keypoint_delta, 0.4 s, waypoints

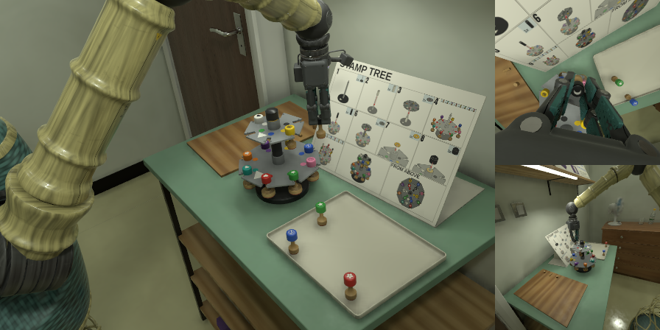R 88 568 1067, 0 100 -1, -16 -1 -99, 21. Base. Camera 779, -8 54 84, 99 15 0

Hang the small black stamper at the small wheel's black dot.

R472496531497500480506501521 B500500500
